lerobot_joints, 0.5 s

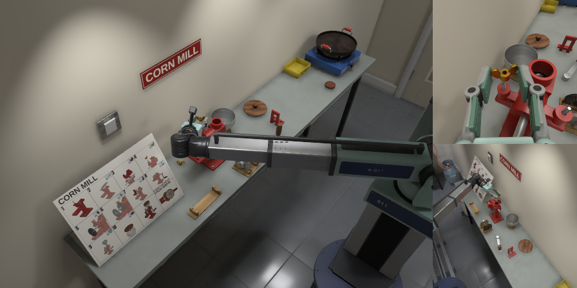R joints 59 86 181 181 -70 -95 96, 281 -792 239, -86 -40 -33, -42 91 0, 36. Torso joints 701. Base. Camera 1062 -35 1275, -51 -44 -74, -65 76 0
{"j1.pos": 58.8, "j2.pos": 86.0, "j3.pos": 180.9, "j4.pos": 180.9, "j5.pos": -70.1, "j6.pos": -94.6, "j7.pos": 96.2, "grip.pos": 38, "t1.pos": 701.4, "forward.pos": 0.0, "left.pos": 0.0, "turn_left.pos": 0.0}

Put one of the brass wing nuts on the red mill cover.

{"j1.pos": 58.8, "j2.pos": 84.9, "j3.pos": 183.2, "j4.pos": 183.2, "j5.pos": -71.5, "j6.pos": -94.1, "j7.pos": 96.8, "grip.pos": 35, "t1.pos": 701.4, "forward.pos": -0.1, "left.pos": -0.1, "turn_left.pos": 0.0}
